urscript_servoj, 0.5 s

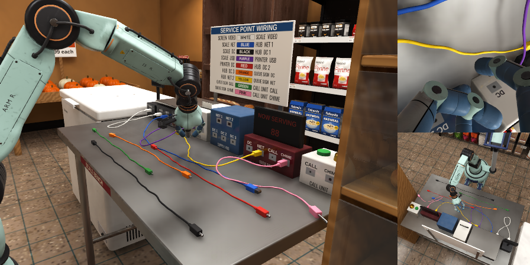R joints 7 11 94 44 51 -86, 580 64 856, 34 47 -81, 48 66 59, 33, tips 0 28 103, 19 11 146, -19 11 147. Torso joints 30. Base. Camera 31 -738 1153, 57 77 -28, 81 -59 1
servoj([0.1213, 0.1895, 1.6431, 0.7633, 0.8830, -1.5013])
rq_move(197)
set_thumb([0.000, 0.028, 0.103])
set_index([0.019, 0.011, 0.146])
set_middle([-0.019, 0.011, 0.147])
set_torso([0.030])
set_base([0.000, 0.000, 0.0000])

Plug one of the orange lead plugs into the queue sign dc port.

servoj([0.0707, 0.2042, 1.6693, 0.7644, 0.7743, -1.4237])
rq_move(196)
set_thumb([0.000, 0.029, 0.102])
set_middle([-0.020, 0.011, 0.147])
set_base([0.000, 0.000, -0.0001])
